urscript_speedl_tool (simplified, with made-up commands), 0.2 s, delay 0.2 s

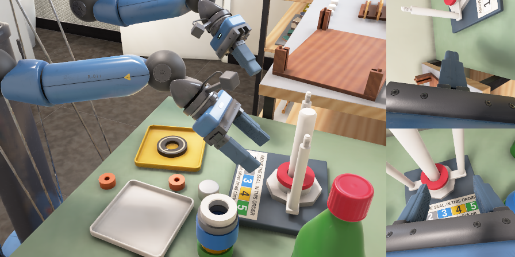R 113 443 548, 75 60 -28, -36 0 -93, 72. L 136 397 794, 54 56 -63, -37 83 42, 0. Base. Camera 1418, -1 58 81, 100 1 0

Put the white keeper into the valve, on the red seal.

right: speedl(in_tool([0.013, 0.227, -0.065, -0.28, 0.00, 0.20]), a=5)
right: rq_move(59)
left: speedl(in_tool([0.000, 0.000, 0.000, 0.00, 0.00, 0.00]), a=5)
left: rq_move(255)
set_base([0.000, 0.000, 0.00])
